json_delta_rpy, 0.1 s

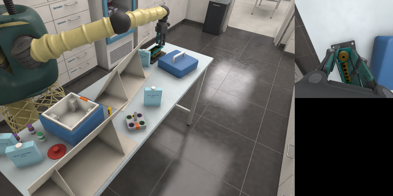R 961 -146 915, 0 0 -100, -2 -100 0, 35. Base. Camera 183 -1340 1589, 37 65 -67, 88 -47 4

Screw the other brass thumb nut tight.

{"arm": {"rotation": {"roll": 0.0, "pitch": 0.0, "yaw": -0.9}}}
